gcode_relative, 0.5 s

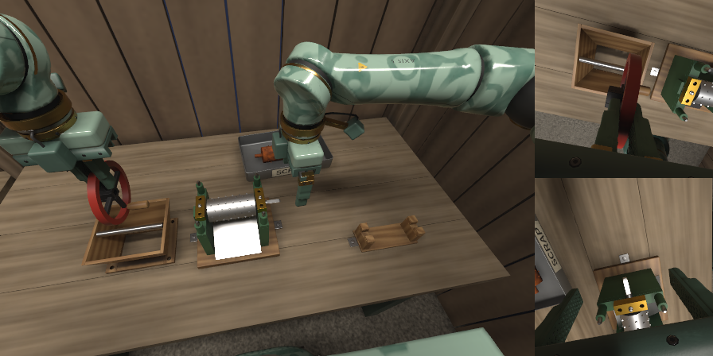R 435 -109 205, 0 0 -100, -100 -2 0, 102. L 426 230 267, 1 1 -100, 2 -100 -1, 12. Base. Head -8 51. Camera 146 -11 577, 62 -9 -78, -14 -99 0

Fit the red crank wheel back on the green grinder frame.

T1 G91 G1 X-12.2 Y-120.5 Z-1.0 A0.0 B-0.5 C-0.1 S109.6
T2 G91 G1 X3.7 Y-120.7 Z-0.4 A-0.3 B-2.0 C0.1 S0.2
